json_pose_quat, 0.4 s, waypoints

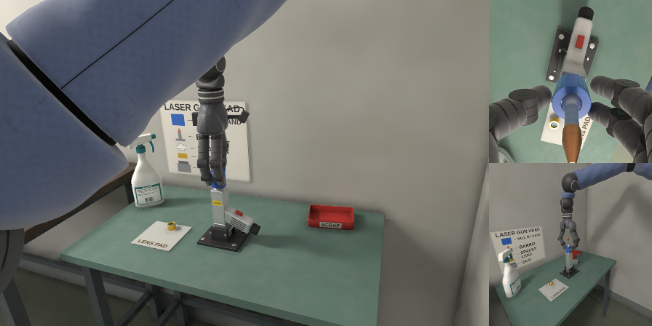R 648 -469 194, 0 1 -100, -96 28 0, 38, tips 0 -31 177, 15 30 178, -15 29 178. Base. Camera -152 -473 525, 93 -7 -36, -10 -99 -6
{"arm": {"position": [0.648, -0.469, 0.194], "rotation": [0.004, -0.601, 0.799, 0.002], "gripper": 0.038, "thumb": [0.000, -0.031, 0.177], "index": [0.015, 0.030, 0.178], "middle": [-0.015, 0.029, 0.178]}, "base": [0.000, 0.000, 0.000]}

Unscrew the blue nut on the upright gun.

{"arm": {"position": [0.647, -0.470, 0.194], "rotation": [0.003, -0.259, 0.966, 0.002], "thumb": [0.000, -0.030, 0.176]}}
